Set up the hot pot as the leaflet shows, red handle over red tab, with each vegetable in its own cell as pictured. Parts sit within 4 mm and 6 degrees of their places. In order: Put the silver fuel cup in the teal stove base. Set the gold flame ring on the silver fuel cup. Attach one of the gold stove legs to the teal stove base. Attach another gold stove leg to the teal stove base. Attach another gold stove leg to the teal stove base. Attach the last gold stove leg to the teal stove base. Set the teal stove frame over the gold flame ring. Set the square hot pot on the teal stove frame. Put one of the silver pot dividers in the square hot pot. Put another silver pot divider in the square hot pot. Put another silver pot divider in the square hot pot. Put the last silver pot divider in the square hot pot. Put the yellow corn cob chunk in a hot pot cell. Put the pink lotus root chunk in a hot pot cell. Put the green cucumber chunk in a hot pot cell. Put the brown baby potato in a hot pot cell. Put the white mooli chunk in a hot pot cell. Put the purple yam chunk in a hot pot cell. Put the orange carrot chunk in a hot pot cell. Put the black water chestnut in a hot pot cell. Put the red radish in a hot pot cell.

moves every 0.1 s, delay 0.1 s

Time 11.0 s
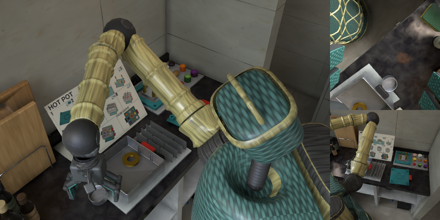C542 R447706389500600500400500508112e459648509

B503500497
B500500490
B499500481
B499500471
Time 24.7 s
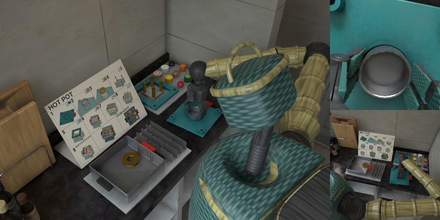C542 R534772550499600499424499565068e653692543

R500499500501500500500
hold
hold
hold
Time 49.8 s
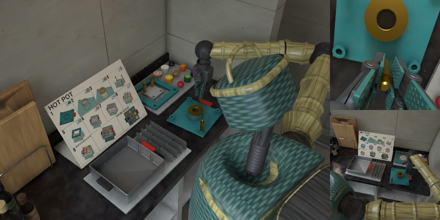C542 R544756565500600502422499562014e659690539

R538501478
R530501482
R521500487
R514500492500500500500
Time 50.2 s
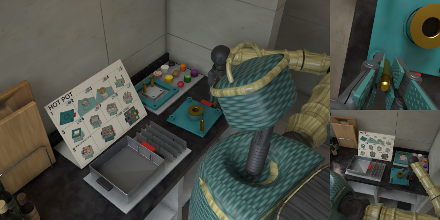C542 R559756556500600501422499562014e676698530

R506500496
hold
hold
hold
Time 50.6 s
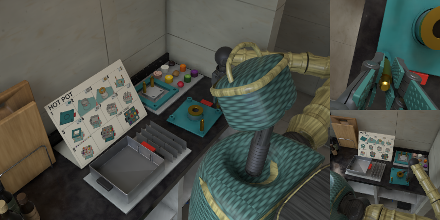C542 R562757555500600501422499562014e679700527

hold
R501504500
R501509500500500499500
R500510500
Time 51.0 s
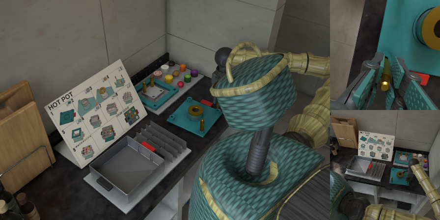C542 R562759555500600501422500562014e679701527

R499508500
R500507500
R501507499
R500507499
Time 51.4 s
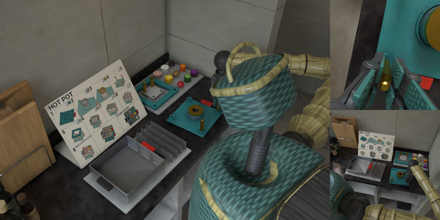C542 R562762555501600501422500562014e679701527

R500507499
hold
hold
hold
R500500499500500500518
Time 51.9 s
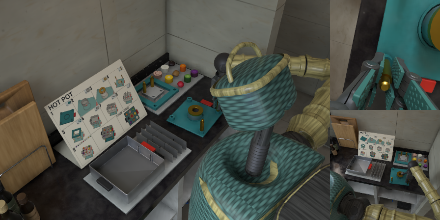C542 R563764555501600501422500562014e679701527

hold
hold
hold
hold
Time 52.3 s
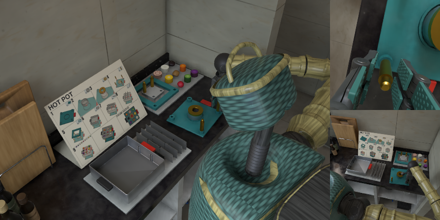C542 R563765555501600501422500562032e679702527

hold
R499489500
R498478500
R491469502
R482467506
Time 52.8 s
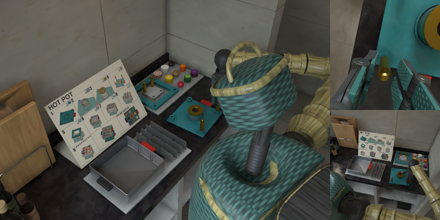C542 R562758555500600501422499562032e679701527

R468477513e470479520
R456490517e459478526
R451498519
R450500520500500500500
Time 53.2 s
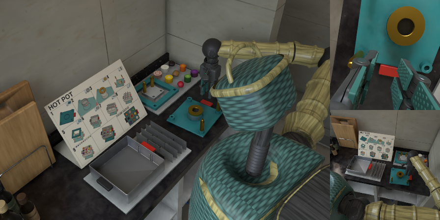C542 R546750561501600501422500562032e667692535

R450500519
R450500520e450486520
R449501520e450490518
R449502520e450490515
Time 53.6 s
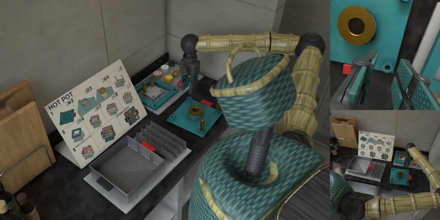C542 R522750572501600500422501562032e638682547

R450501519e449492513
R450501520e450494511
R450501520e450496509
R452501520501500501503
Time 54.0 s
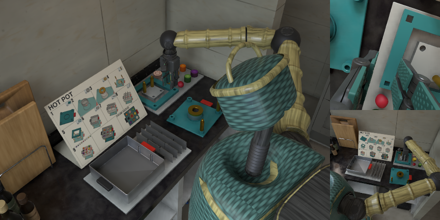C542 R502751579501600500422501562032e621679552

R453501520501500501503
R454501519e453502503
R460501516
R469501513
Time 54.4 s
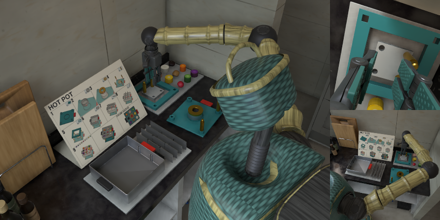C542 R481751588501600500421501562035e598678554

R478500509
R486500506501500501500
R493500503
hold
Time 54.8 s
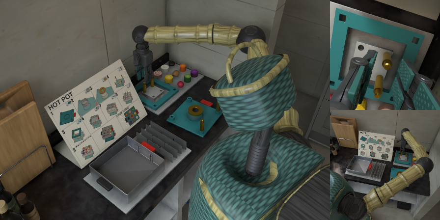C542 R473751591500600500422500562035e586679554

hold
hold
hold
R501500500
hold
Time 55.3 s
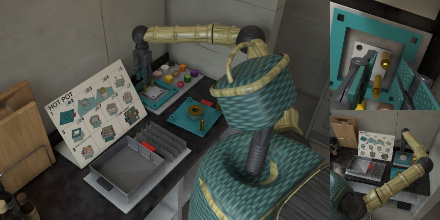C542 R473752592500600501421500562035e586679554

hold
R500500500
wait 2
R499506500
R498512500
R499517500e499510502
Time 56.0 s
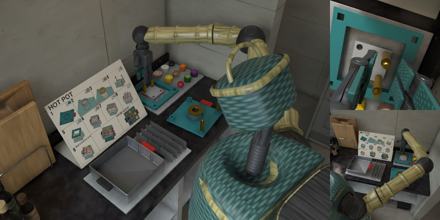C542 R473753592500600501422500562035e586679554

R500518500e499512503
R500518500
R499516499
R500513499
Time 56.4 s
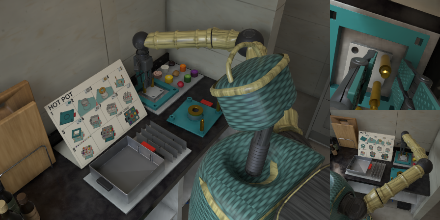C542 R473761592500600501422500562035e585683555

R500509500
R500505500
hold
hold
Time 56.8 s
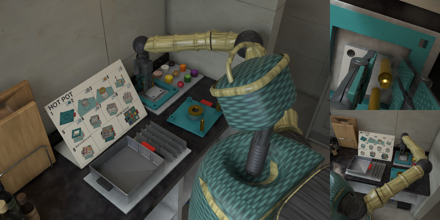C542 R473765592500600501422500562035e585685555

R500499499500500500465
hold
hold
hold
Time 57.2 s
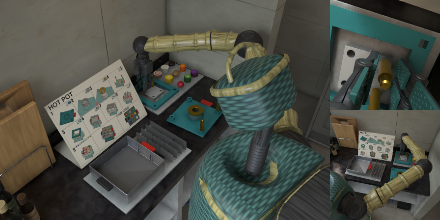C542 R473765592500600501422500562016e585685555

hold
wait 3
R500490500
R501481498
R508477487e514491499
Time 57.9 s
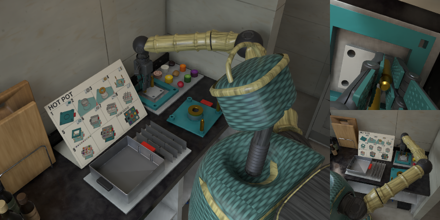C542 R473764592500600501421500562014e585684555

R517480475e525490499
R525488468e532491499
R527495462e534494499
R528500459e535496498
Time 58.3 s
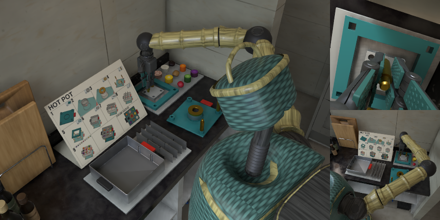C542 R479756583500600502422499562014e595680554

R529501459e534497497
R531502459e533499497
R530502460e532501497
R528502462e528501496
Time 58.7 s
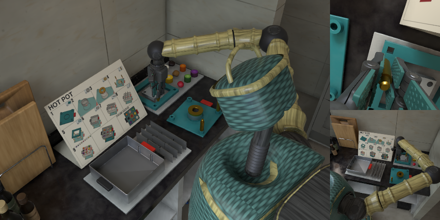C542 R492756565500600502421499562014e610678553

R526502464e526502496
R522501469
R517501475
R512501482
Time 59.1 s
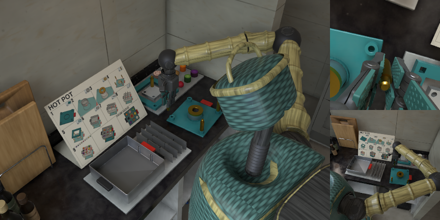C542 R503757550500600501421499562014e622679551

R508500489
R504500495
R501500498
hold
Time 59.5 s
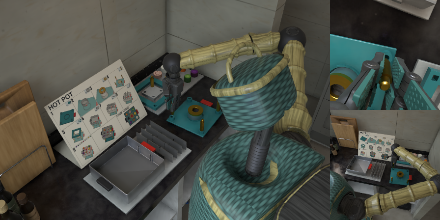C542 R507758544500600501421499562014e625678550

hold
R498503499501500500500
R498507499
R498508499501500499500
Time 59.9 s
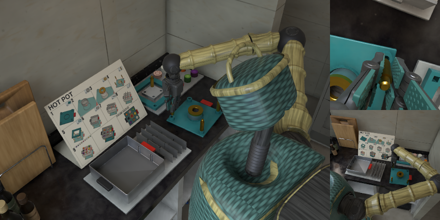C542 R507759544500600501422499562014e625679551

R499507500
R500507500500500500500
R500507499e501506501
R500506499e500506501
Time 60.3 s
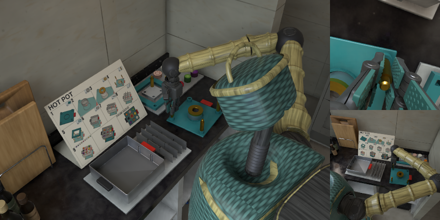C542 R507763544501600502422499562014e624679551

R500505500
R500503500
hold
hold
R500501499500500500518
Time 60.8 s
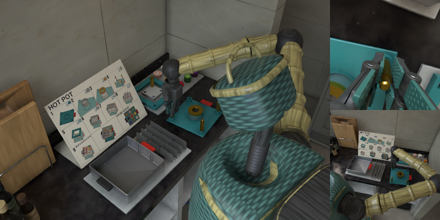C542 R507764544501600502422499562014e624681551

hold
hold
hold
hold
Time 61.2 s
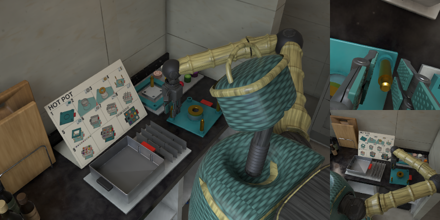C542 R507765544501600502422499562032e624681551

hold
R499490500
R499480500
R498470503e502490497
R495466510e500491498
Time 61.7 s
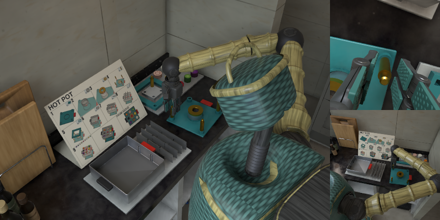C542 R506761544500600502422499562032e624679551

R489476525
R483489538
R480497544e480500504
R480500545e479504505
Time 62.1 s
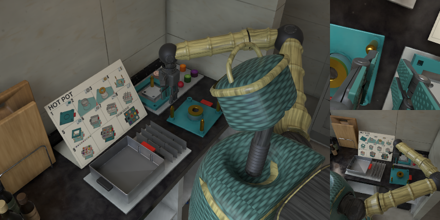C542 R502750555500600501422500562032e621676551

R481501545e479503504
R481501545e477503504
R481502545e475504504
R481501545500500501500e475503503
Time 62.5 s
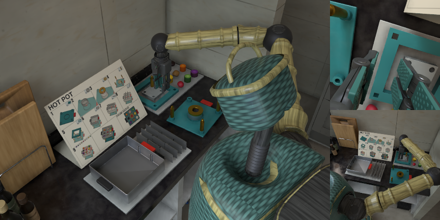C542 R493751577501600501422500562032e608678553

R482501543e473505503
R483501540501500500503e474505502
R485501534502500500503e476505502
R488501526
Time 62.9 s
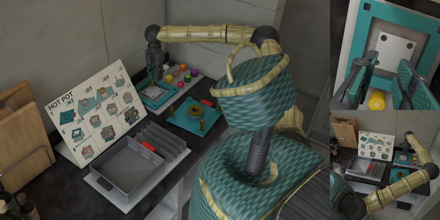C542 R486751594501600500422501562034e599679554

R492501519501500501500
R495501512
R497500505
R498500501
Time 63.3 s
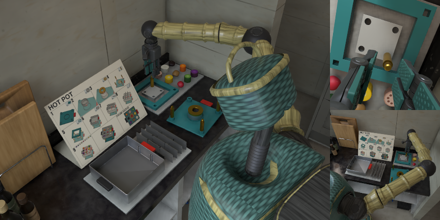C542 R482751603500600500422500562035e592681554

hold
hold
R501506500
R500513501
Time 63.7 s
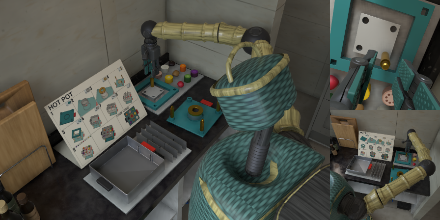C542 R482752603500600501422499562035e591681554

R500517501
R500518500
R500517499e499509502
R500516499e499510502
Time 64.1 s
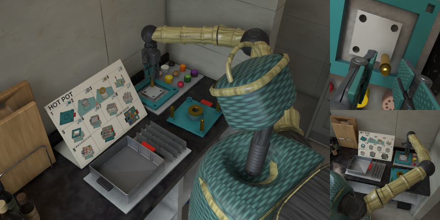C542 R482759604500600501422500562035e591683555

R500514500e499509502
R500510500
hold
hold
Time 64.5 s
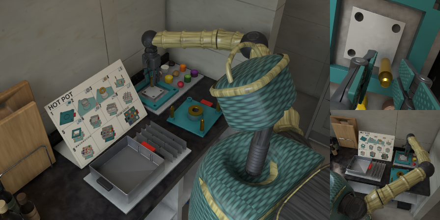C542 R482765604500600501422500562035e591687556

R500500499500500499465
hold
hold
hold
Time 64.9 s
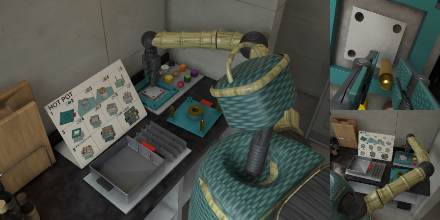C542 R482765604501600501422500562021e590687556

hold
R499499500
hold
hold
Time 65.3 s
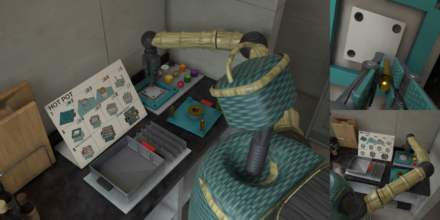C542 R482765604501600501422500562014e590687556

hold
hold
hold
R500498499
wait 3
R499489499
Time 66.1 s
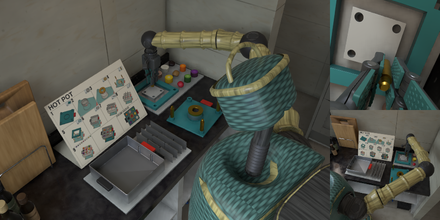C542 R482765604501600501422500562014e590686555

R502479498
R516476490
R531480482e540491498
R541488477500500501500e551495497
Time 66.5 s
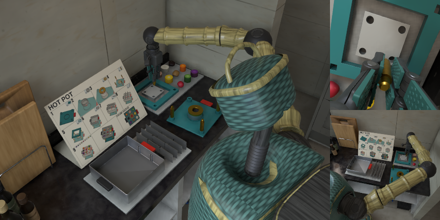C542 R487757601501600501422500562014e594682555

R544497474e553498495
R546500473e552502494
R547500473e551504492
R547501474e550505490
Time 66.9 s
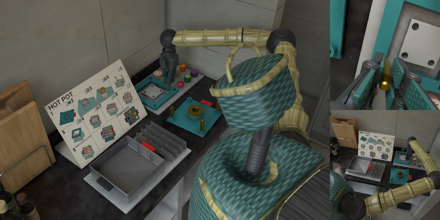C542 R506756590499600502422498562014e617682553

R544502475e547507489
R537501478e540507489
R530501483
R521500488
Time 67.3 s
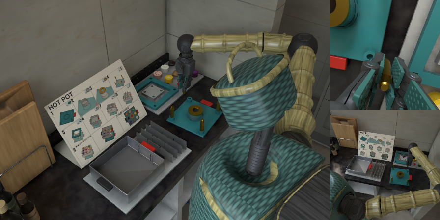C542 R524756580499600501422498562014e638684548

R514500491
R506500495
hold
hold
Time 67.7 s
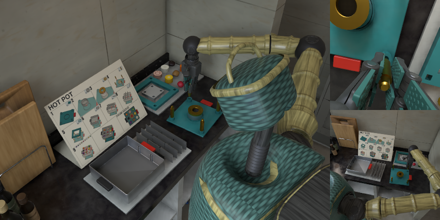C542 R529757577500600501422499562014e645686546

hold
R500505500501500500500
R500510501501500499500
R500510501
